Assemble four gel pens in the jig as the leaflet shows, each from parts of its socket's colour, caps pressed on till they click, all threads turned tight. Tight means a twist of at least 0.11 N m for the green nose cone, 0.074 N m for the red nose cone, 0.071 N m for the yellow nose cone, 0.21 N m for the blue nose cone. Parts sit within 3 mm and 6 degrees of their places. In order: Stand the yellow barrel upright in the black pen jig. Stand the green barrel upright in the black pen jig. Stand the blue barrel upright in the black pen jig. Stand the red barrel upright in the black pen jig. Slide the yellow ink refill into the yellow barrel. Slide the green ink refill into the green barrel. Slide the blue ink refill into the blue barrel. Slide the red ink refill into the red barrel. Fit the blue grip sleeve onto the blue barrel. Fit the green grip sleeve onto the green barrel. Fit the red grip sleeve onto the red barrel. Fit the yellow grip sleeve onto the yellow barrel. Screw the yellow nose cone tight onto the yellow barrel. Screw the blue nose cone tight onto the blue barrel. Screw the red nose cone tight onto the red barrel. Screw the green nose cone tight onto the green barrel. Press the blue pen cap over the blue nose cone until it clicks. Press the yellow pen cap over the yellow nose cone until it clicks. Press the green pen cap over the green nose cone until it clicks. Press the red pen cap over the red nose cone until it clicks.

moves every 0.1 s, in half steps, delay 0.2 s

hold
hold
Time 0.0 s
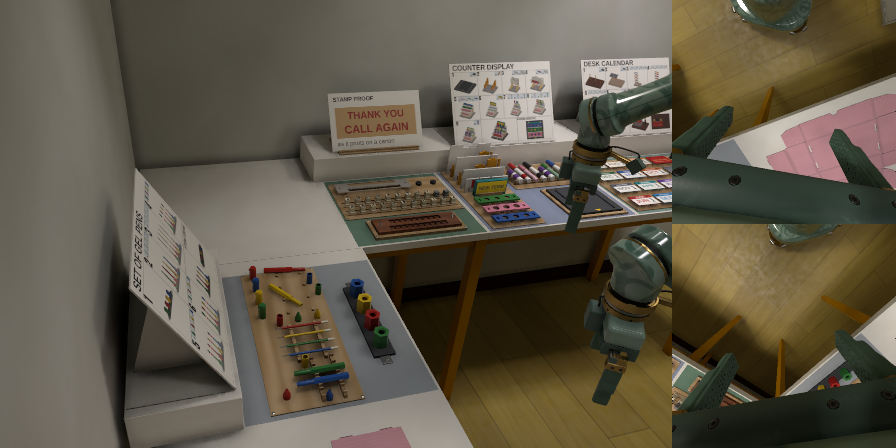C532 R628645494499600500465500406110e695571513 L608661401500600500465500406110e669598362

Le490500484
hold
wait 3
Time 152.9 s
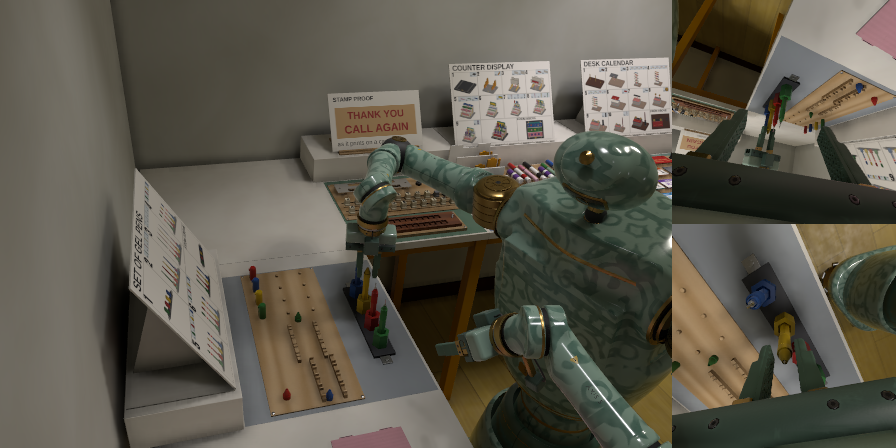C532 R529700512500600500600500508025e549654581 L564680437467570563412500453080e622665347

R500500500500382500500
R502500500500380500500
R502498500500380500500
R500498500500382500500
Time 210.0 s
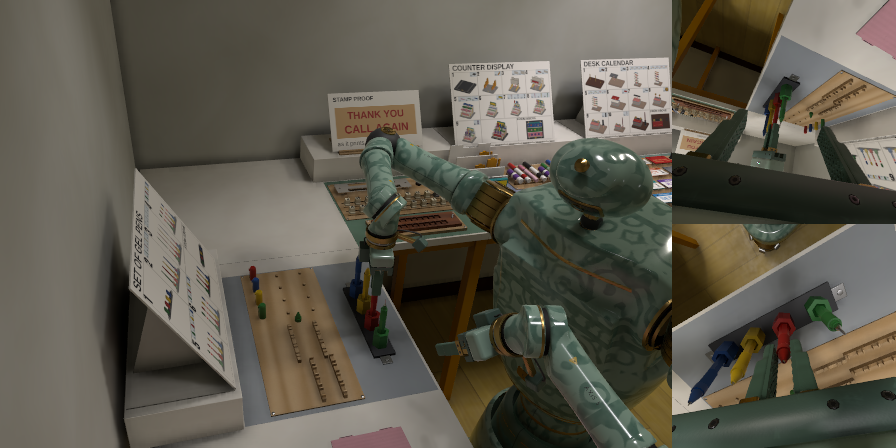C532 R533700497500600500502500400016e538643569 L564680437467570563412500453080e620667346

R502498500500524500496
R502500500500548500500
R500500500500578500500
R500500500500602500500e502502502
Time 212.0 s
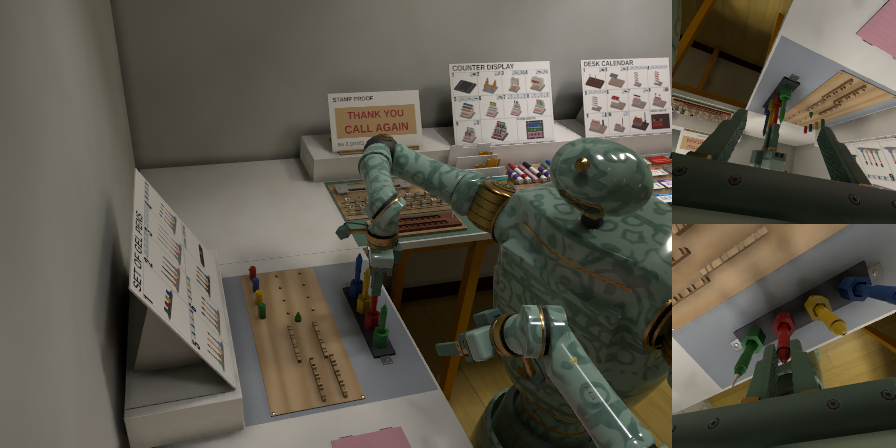C532 R533700497499600500512500599016e537648569 L564680437467570563412500453080e620667346

R500500500500616498500e500500502
R500500500498618498500
R502500500500618500500
R502502500500612500500
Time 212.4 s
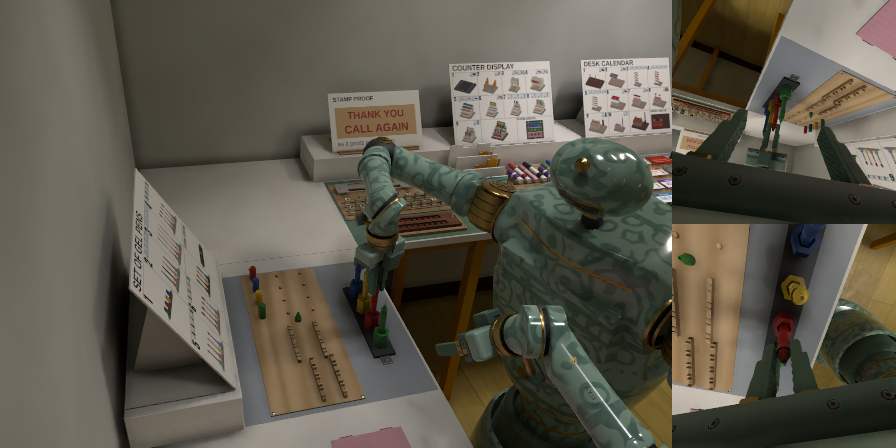C532 R533700497500600500582500558016e537649569 L564680437467570563412500453080e620667346

R502502500500592500500
R500502500500566498500
R500500500500534498500
R502500500500512500500
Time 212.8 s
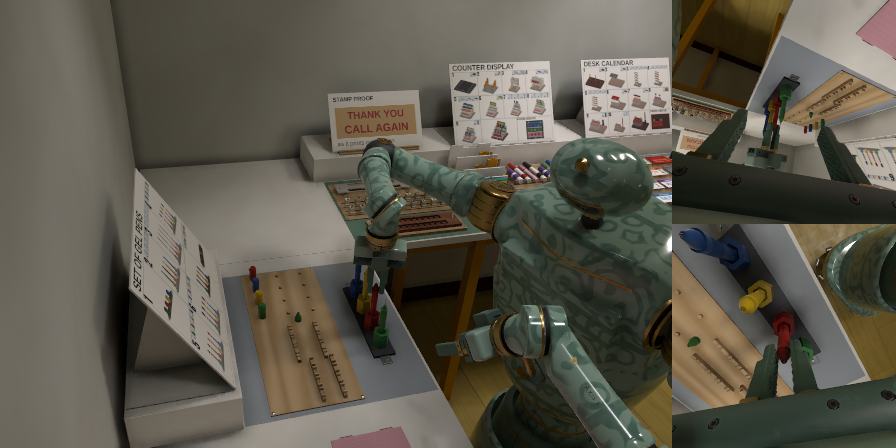C532 R533700497499600500599501483016e537651570 L564680437467570563412500453080e620667346

hold
hold
hold
hold
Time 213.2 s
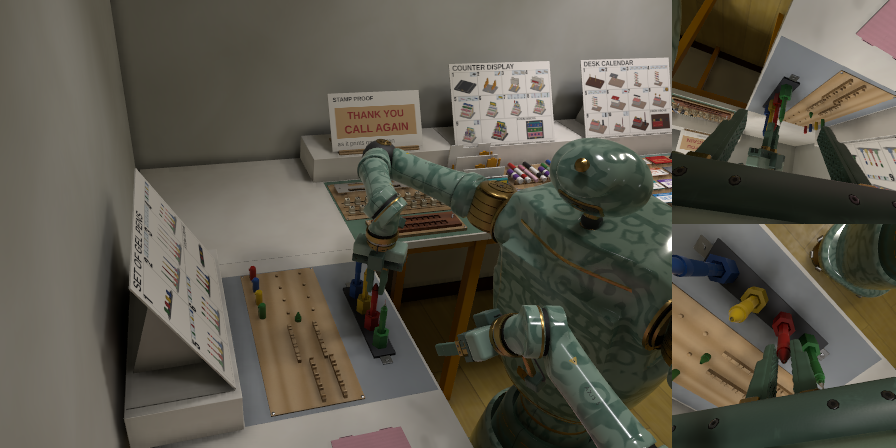C532 R533700497499600500595501468016e537651569 L564680437467570563412500453080e620667346

R500500500500476498510
R500500500500448500508
R500500500500416500500
R502500500500394500500e500488498
R502500500500382500500
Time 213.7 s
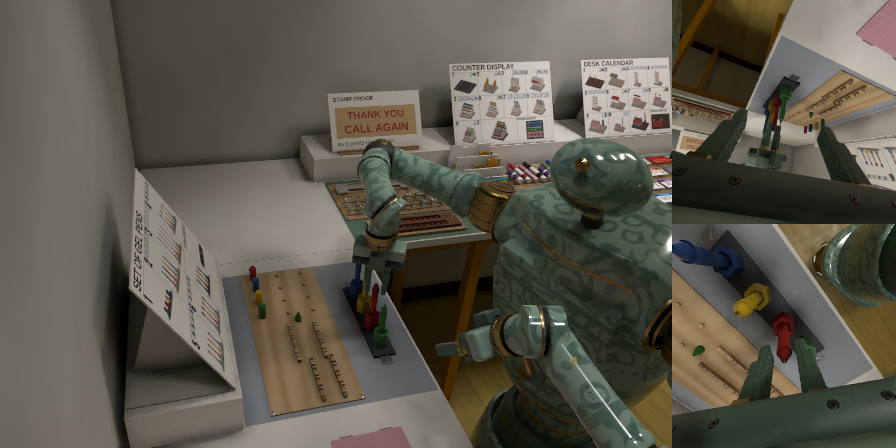C532 R533700497500600500599500485024e537651569 L564680437467570563412500453080e620667346

R500498500500380500500
R500498500500380500500
R500498500498378500500
R502498500498378500500
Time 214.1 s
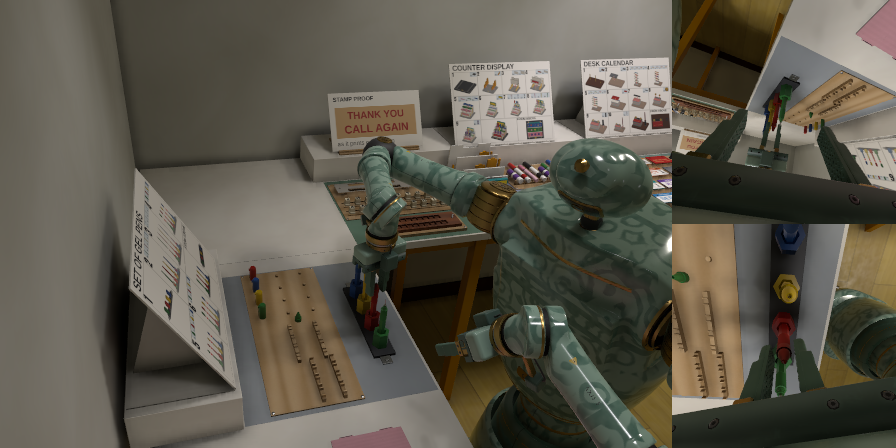C532 R533700497500600500579500562024e537649569 L564680437467570563412500453080e620667346

R502500500500380502500e502490502
R502500500500380502500
R500498500500380500500
R500498500500378500500
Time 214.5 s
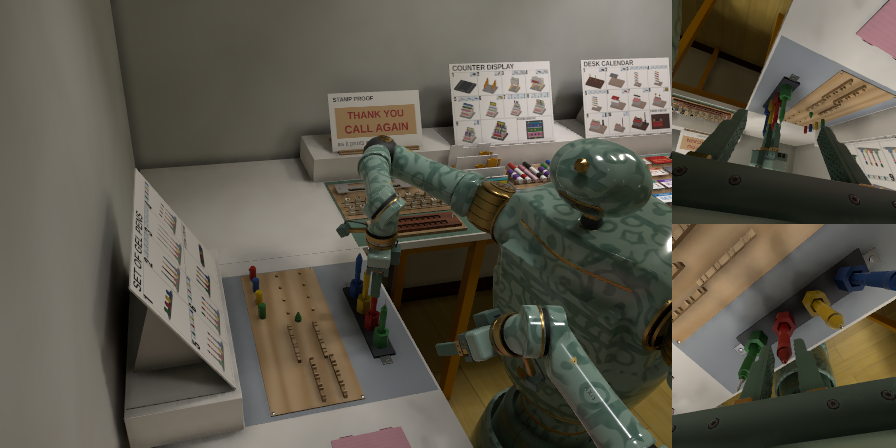C532 R533700497500600500503500600024e537648570 L564680437467570563412500453080e620667346

R500498500500378500500e500492500
R502498500500380500500
R502498500500380500500
R502500500498380500500e502492500
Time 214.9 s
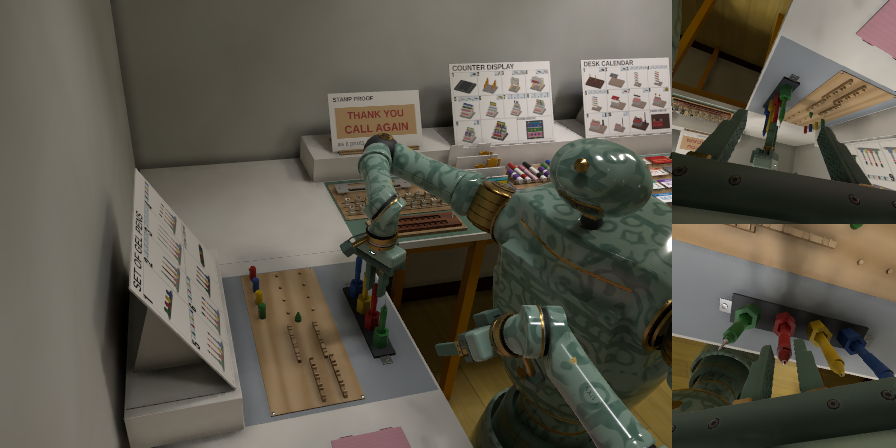C532 R533700497500600500425500566024e537647569 L564680437467570563412500453080e620667346

R500500500498380500500
R500498500500380500500
R502498502500380500500
R500498500500378500500e502488500 Le500502500
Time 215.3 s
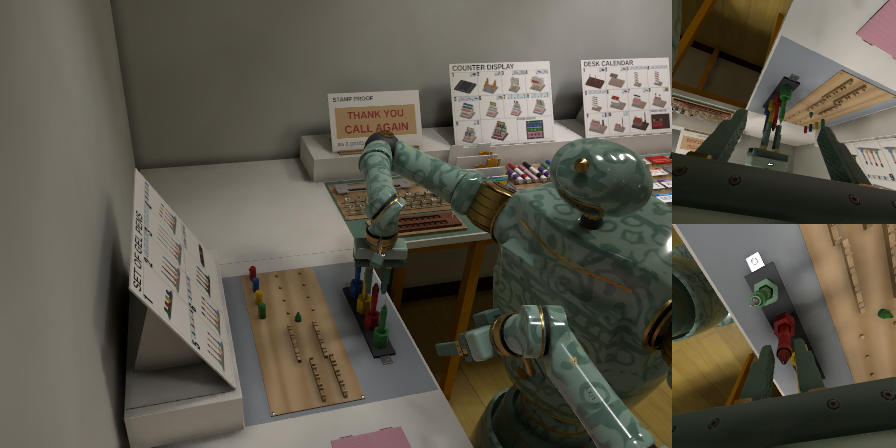C532 R533700497500600500401500485024e538645570 L564680437467570563412500453080e620667346

R500500500500378500500
R500498500500380500500
R502498500500380500500
R502498502500380500500
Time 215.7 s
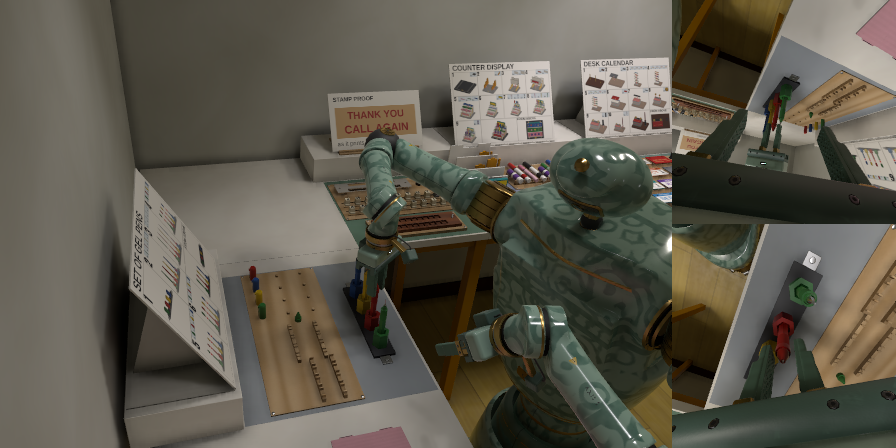C532 R533700497500600500449500414024e538643569 L564680437467570563412500453080e620667346

R502500500500382500500e502492500
R500500500500404500500
R500498500500430500489
R502498500500462500500
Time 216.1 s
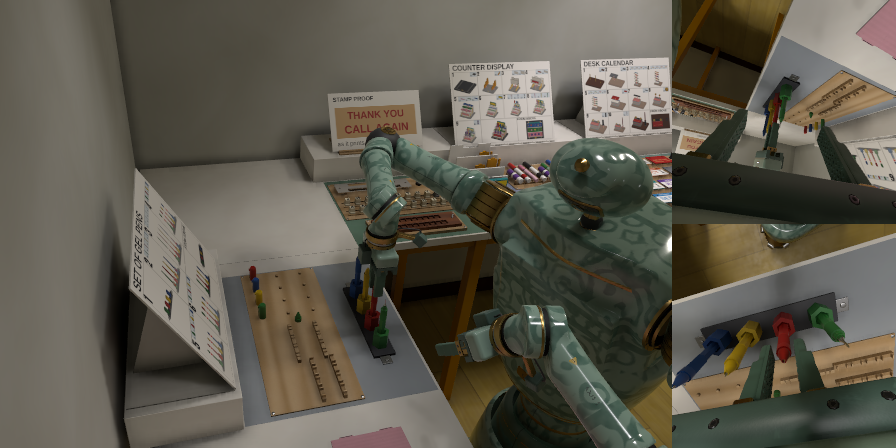C532 R533700497500600500532500405024e538642569 L564680437467570563412500453080e620667346

hold
hold
R500500500500504500496
R500500500500524500500
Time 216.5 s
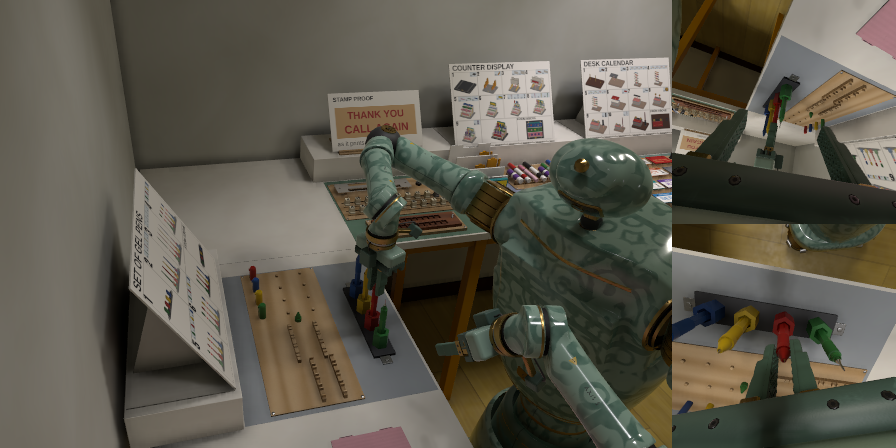C532 R533700497500600500561500421015e538642569 L564680437467570563412500453080e620667346

R500500500500550500500
R502500502500582500500
R502500500500606500500e500502500
R502500500500618500500
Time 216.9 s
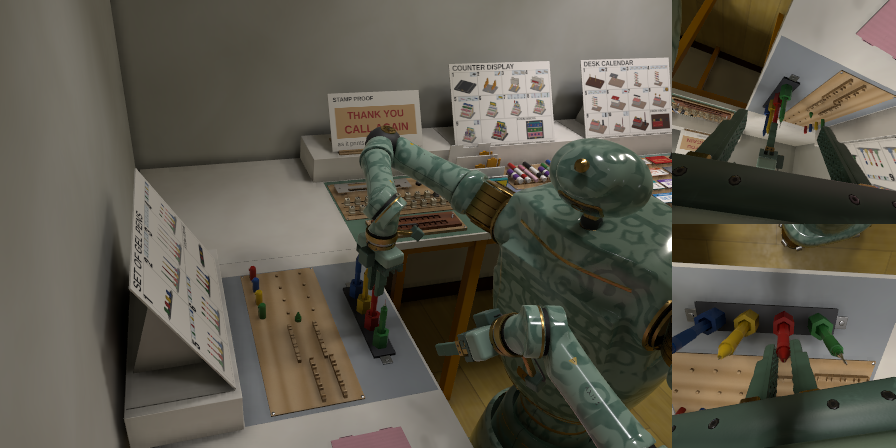C532 R533700497500600500546500411015e538642569 L564680437467570563412500453080e620667346

R502500500500620500500
R502500500500622500500
R502500500500622500500
R502500500500620500500e498504502
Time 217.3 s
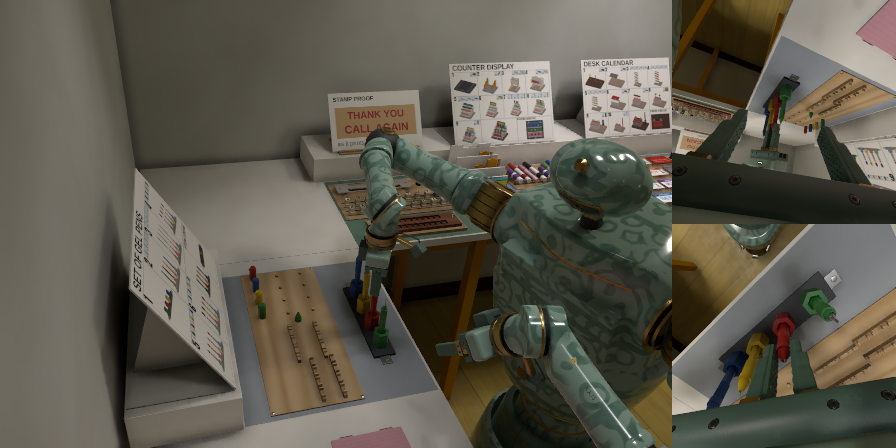C532 R533700497499600500467500405015e538643569 L564680437467570563412500453080e620667346

R502500500500620500500
R502500500500620500500
R500500500500622500500
R500500500500620500500e499502504
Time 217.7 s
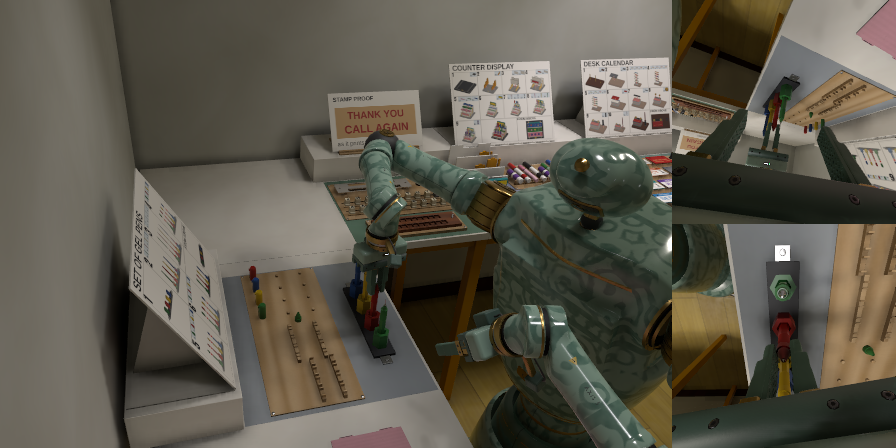C532 R533700497500600501407500465015e538645569 L564680437467570563412500453080e620667346

R502500500500620500500
R502500500500622500500
R502500500500622500500
R500500500500620500500
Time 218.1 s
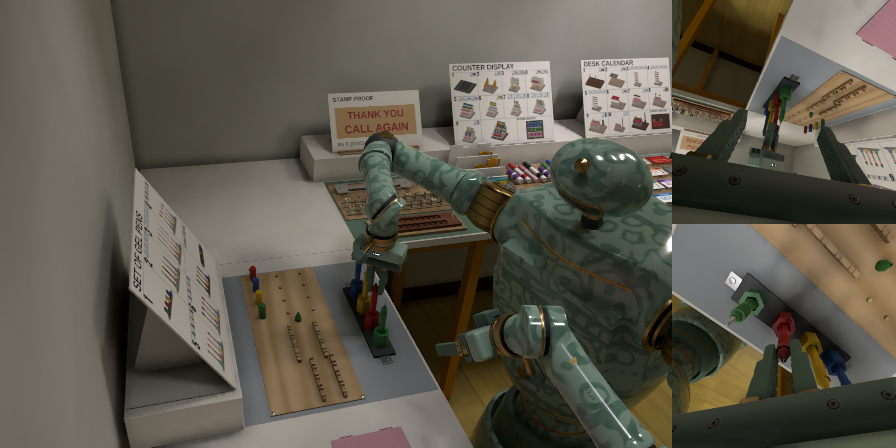C532 R533700497500600500413500549015e537646569 L564680437467570563412500453080e620667346

R500500500500620500500
R500500500500622500500e500504502
R500500500500622500500
R502500500500620500500
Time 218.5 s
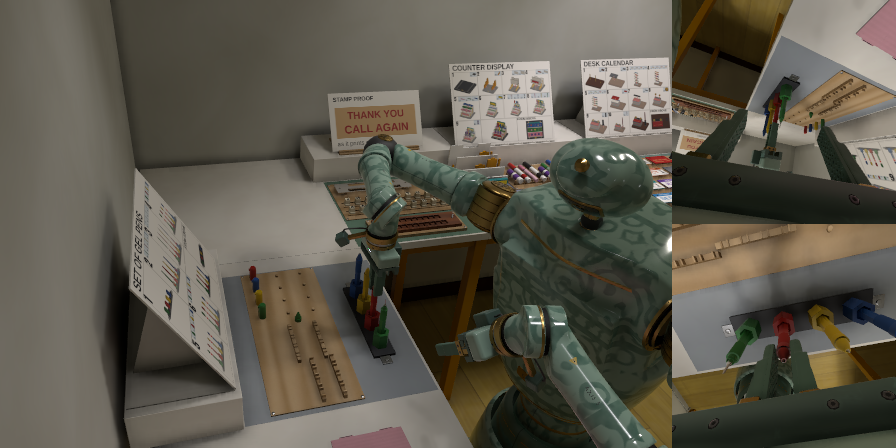C532 R533700497500600500482500598015e537648569 L564680437467570563412500453080e620667346

R502500500500620500500
R500500500500620500500e499504496
R500500500500622500500
R500500500500622500500
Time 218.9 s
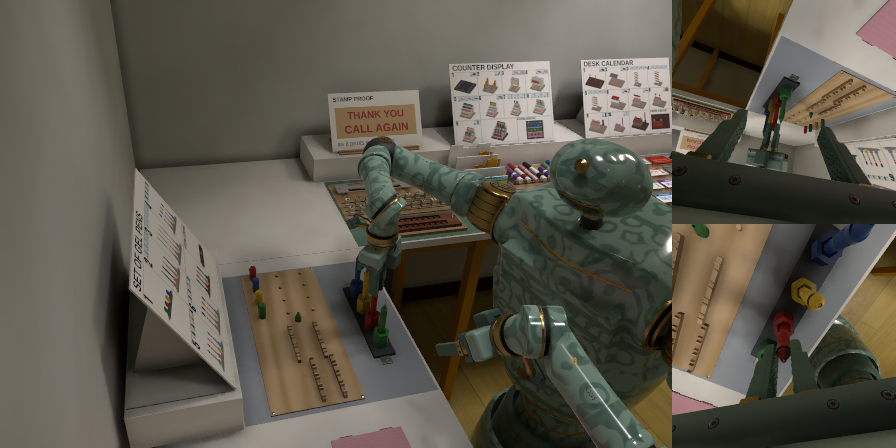C532 R533700497500600500564500577016e537650570 L564680437467570563412500453080e620667346

R502500500500618500500
R500500500500596500500
R500500500500570498500e500498500
R502500500500540498500
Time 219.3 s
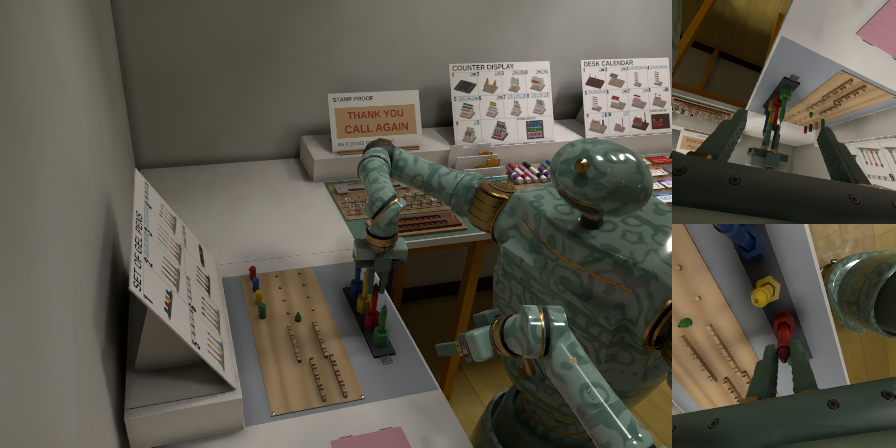C532 R533700497500600500600500501016e537651569 L564680437467570563412500453080e620667346

hold
hold
hold
R502500500500478500500
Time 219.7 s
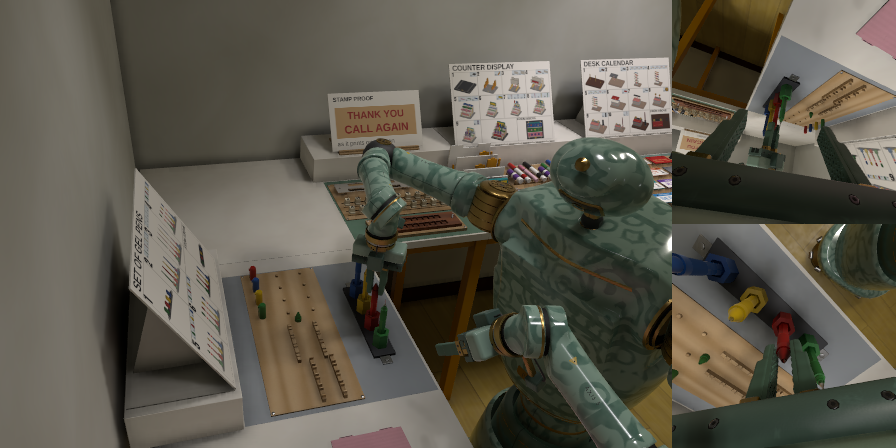C532 R533700497500600500595500468016e537651569 L564680437467570563412500453080e620667346

R502500500500462500500
R502500500500470500500
R500500500500488500510
hold
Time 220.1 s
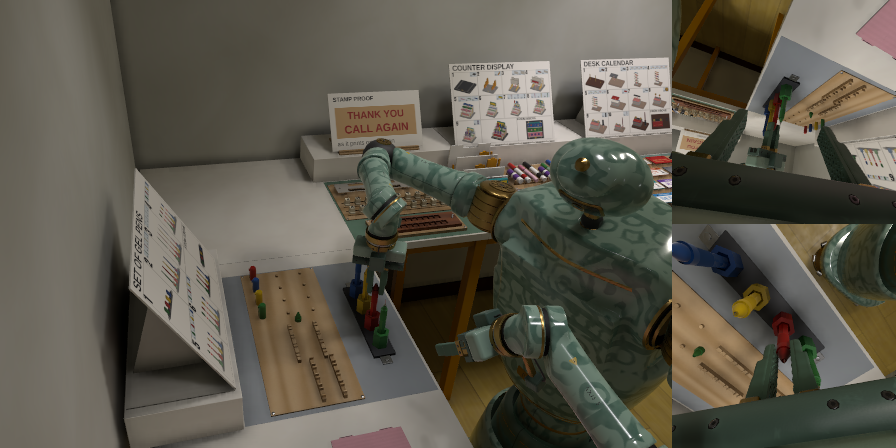C532 R533700497500600500598500482015e537651569 L564680437467570563412500453080e620667346

hold
hold
R502496500
R502484500
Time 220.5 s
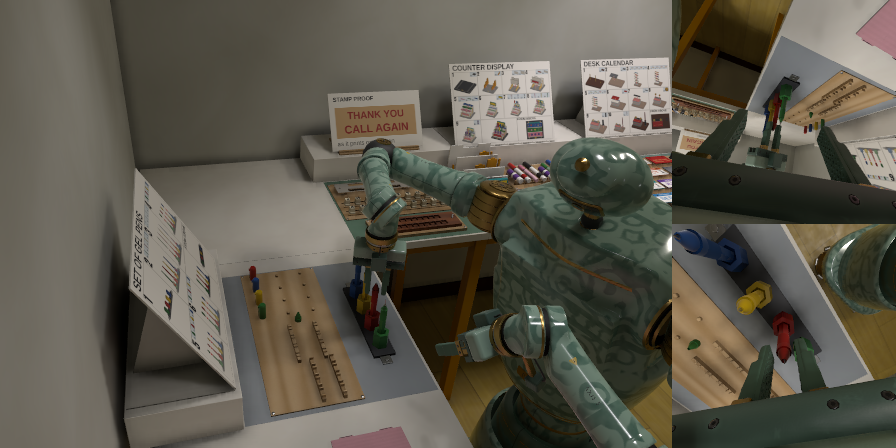C532 R533701497500600500599500487025e537651569 L564680437467570563412500453080e620667346

R500470500500498500500
R498454502500494500500
R494446501498486500500
R479460503498462500500
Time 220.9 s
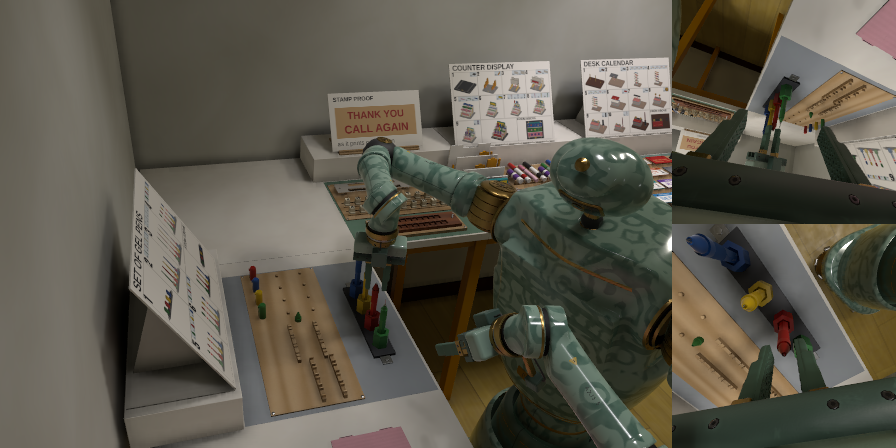C532 R533696497500600500599500488025e537650569 L564680437467570563412500453080e620667346

R465484505500436500500
R453506505500416500500
R445516506500404502500
R442520507500398502500e498492498
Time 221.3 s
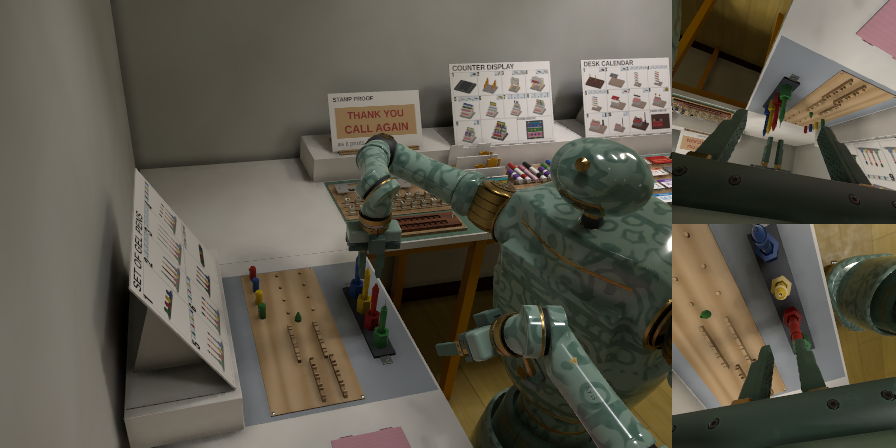C532 R527690498501600499598500521025e537647569 L564680437467570563412500453080e620667346

R442522507500396502500
R443522506500396502500
R441522505499396504500
R440522507499396504500
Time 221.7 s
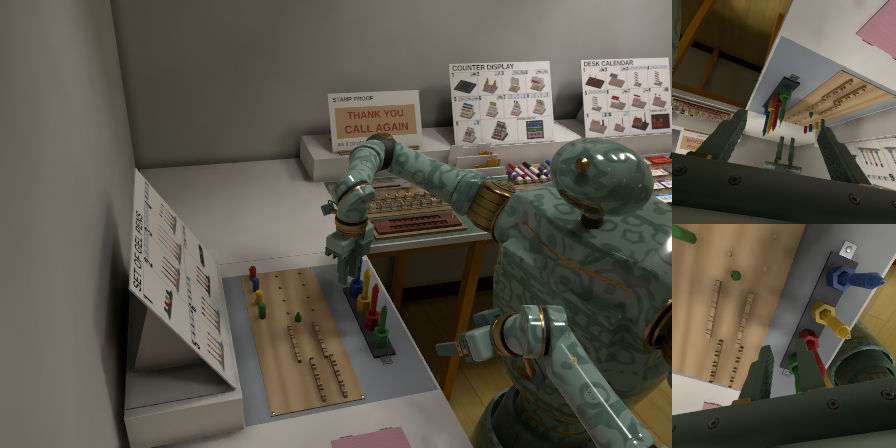C532 R515694499501600500558500581025e536646568 L564680437467570563412500453080e620667346

R442522507500396502500
R442522507500396502500
R442522507500396502500
R443522506500398502500
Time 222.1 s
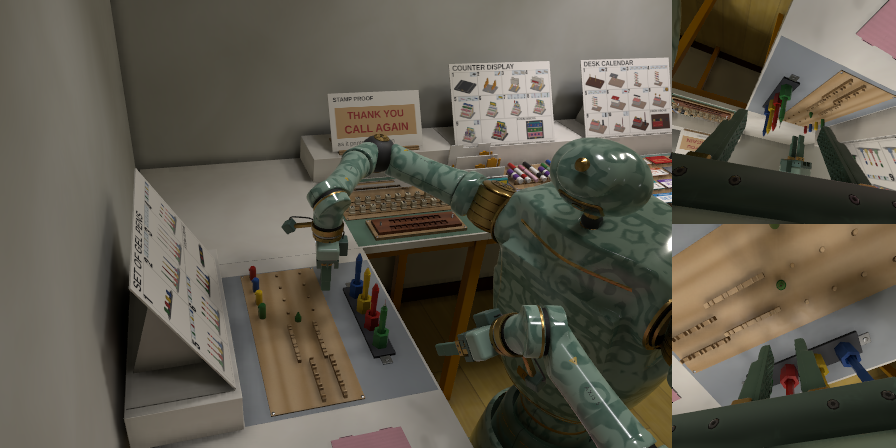C532 R503699500501600500487500599025e535646566 L564680437467570563412500453080e620667346

R446526506500406502500e489496482
R463540505500430502500e490500484
R477550503500458502500
R492548501500480502500
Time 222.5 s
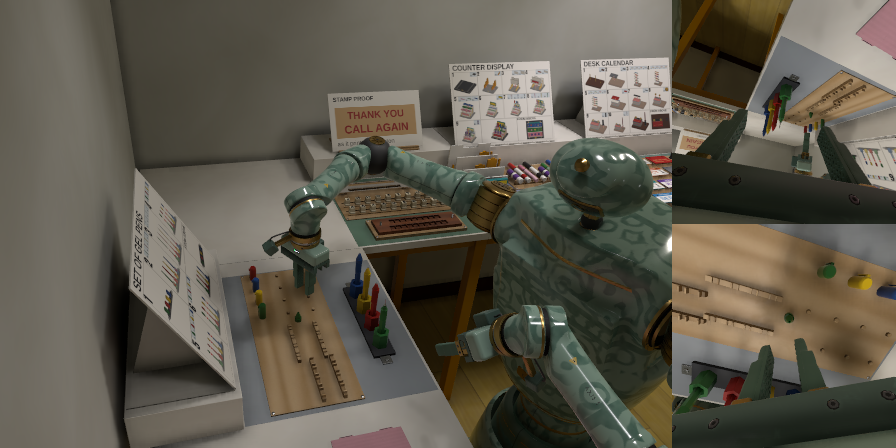C532 R491705502500600500426500568025e532646562 L564680437467570563412500453080e620667346

R498538502
R500520500
hold
hold
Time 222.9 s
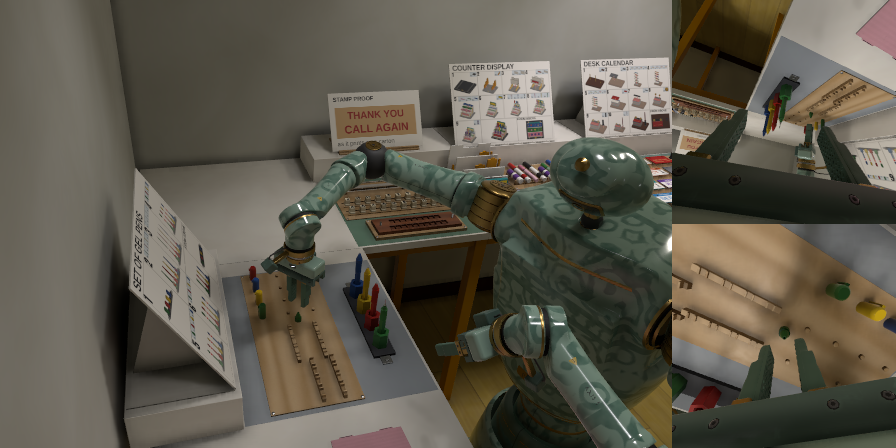C532 R489714502500600500418500557025e531648560 L564680437467570563412500453080e620667346

hold
R502518502
R502538502500502500500
R502550502
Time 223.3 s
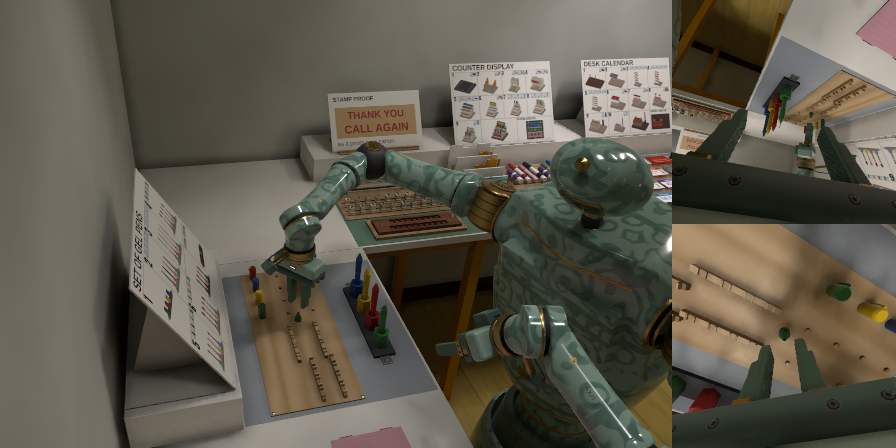C532 R489714502499600500418500557025e531649560 L564680437467570563412500453080e620667346

R502548500
R502538500
R500524500
R500510500
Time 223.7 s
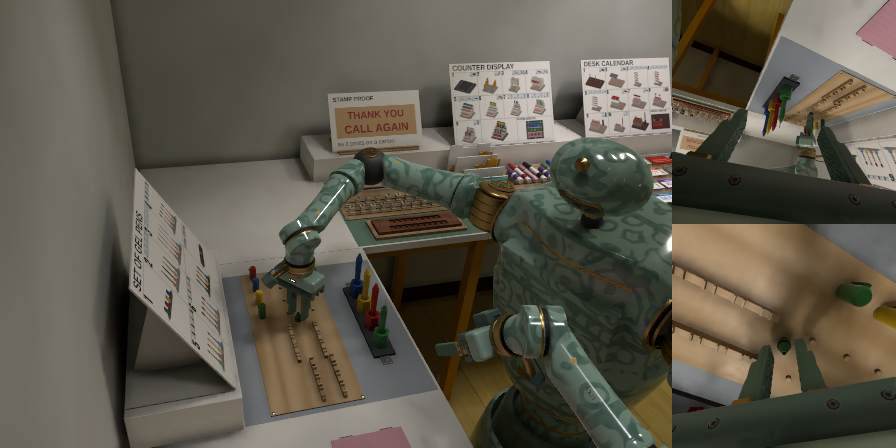C532 R489724502500600500418500558025e530652559 L564680437467570563412500453080e620667346

hold
hold
R502498500498500500486
hold
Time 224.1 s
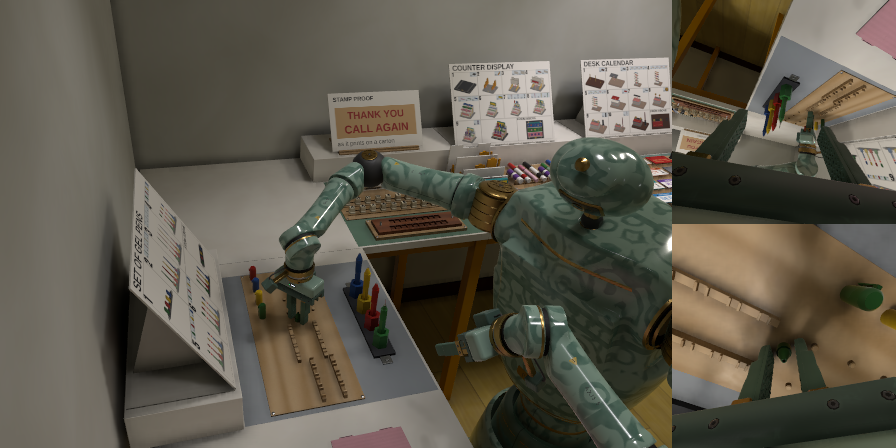C532 R489727502500600500418500558025e530654559 L564680437467570563412500453080e620667346

hold
hold
R500500500500500500496
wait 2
R502482500
R504464501500498502500
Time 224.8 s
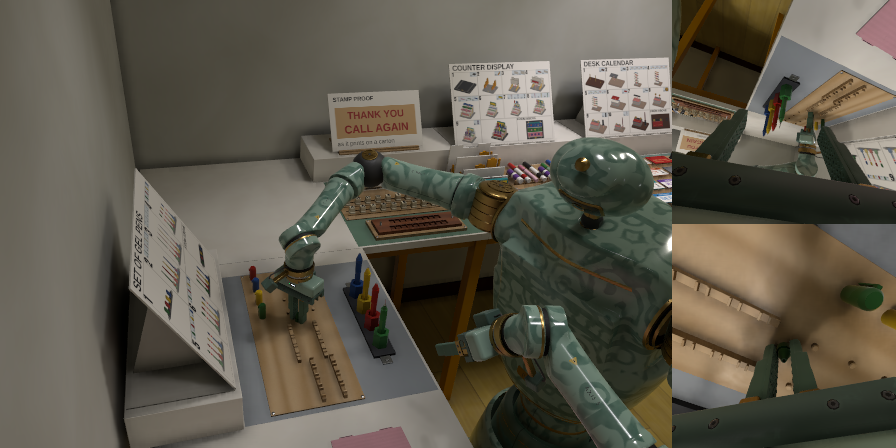C532 R489727502500600499418500558015e530654559 L564680437467570563412500453080e620667346

R513444496500486502500
R528434490502468500500
R554430478502438498500
R575434469502412498500
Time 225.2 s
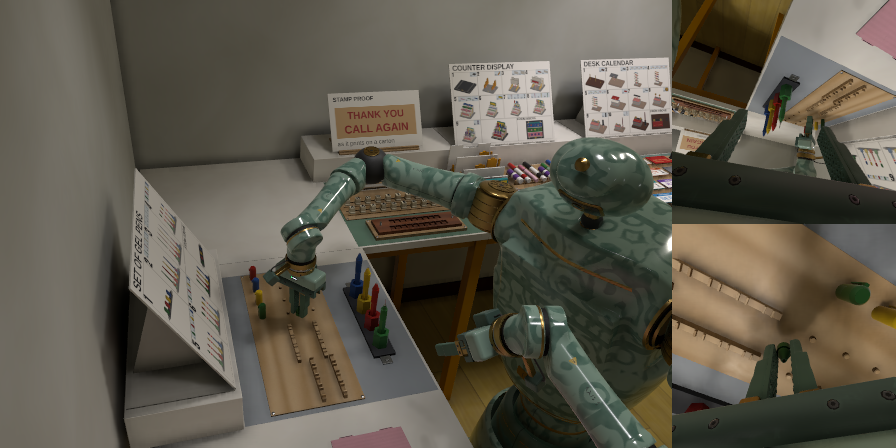C532 R490720502499600499416500555015e531651561 L564680437467570563412500453080e620667346

R588436465500398498500
R592436463500394498500e506462501
R594436464500392498500
R594434464500392498500
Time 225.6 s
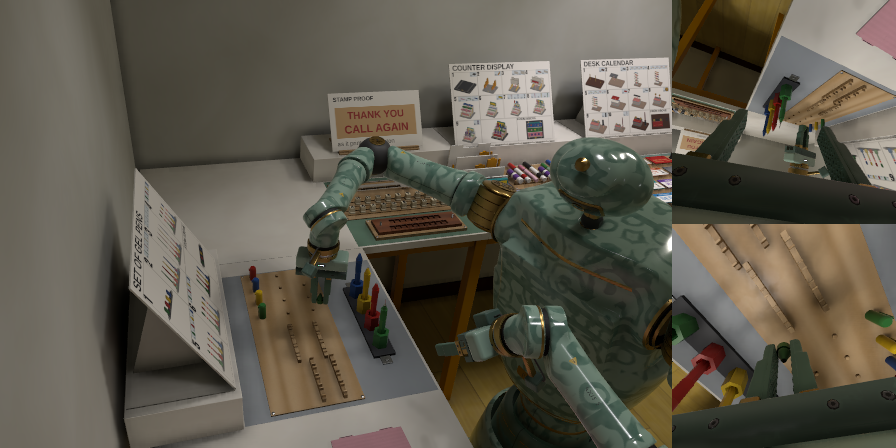C532 R504706496499600500400499501015e533646562 L564680437467570563412500453080e620667346

R593436461500392498500
R591440463500394498500
R582456468500408498500
R566478476500426498500
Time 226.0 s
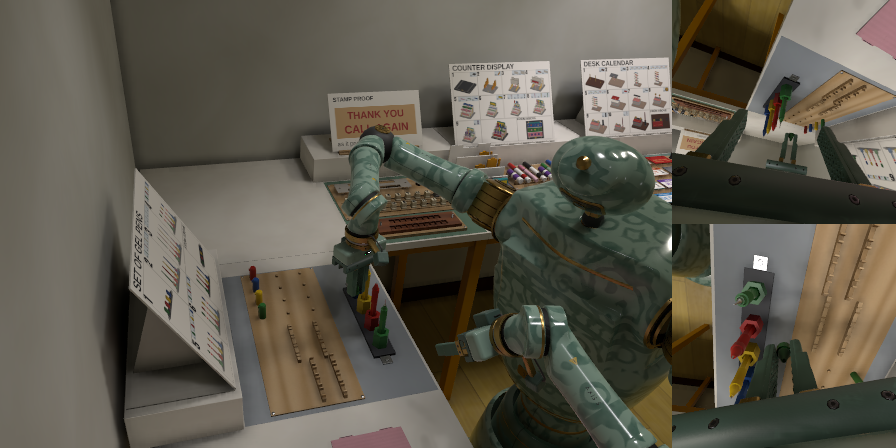C532 R523693488499600500428499431015e533638560 L564680437467570563412500453080e620667346

R539508486500456498500e495490481
R515528494500482500500
R502524498
hold
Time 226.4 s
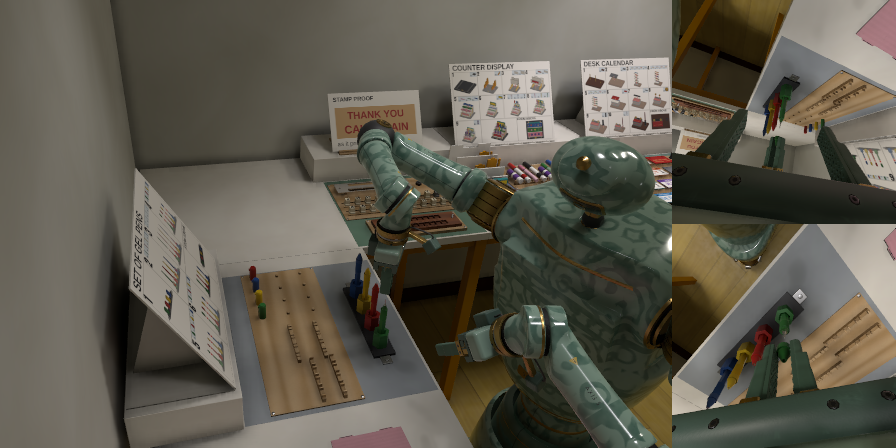C532 R536688483499600500472500404015e532633555 L564680437467570563412500453080e620667346

hold
hold
hold
hold
